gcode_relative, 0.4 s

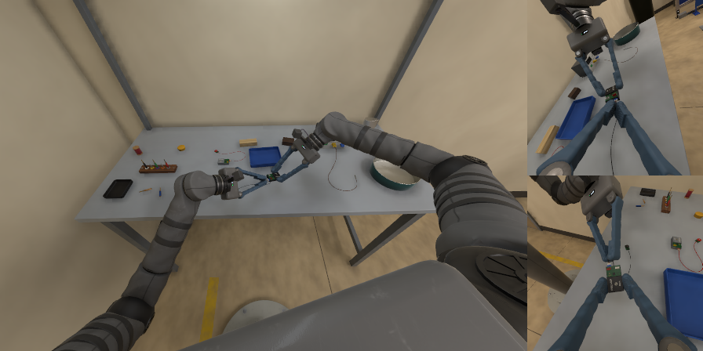R 522 -201 80, -5 74 -68, 98 17 12, 28. L 508 -133 81, 24 -87 -43, -78 9 -62, 0. Camera 96 -22 576, 65 -18 -74, -27 -96 0

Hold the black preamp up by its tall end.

T1 G91 G1 X0.0 Y0.0 Z0.0 A0.0 B0.0 C0.0 S0.0
T2 G91 G1 X-0.4 Y-0.9 Z0.2 A0.0 B0.0 C0.0 S0.2
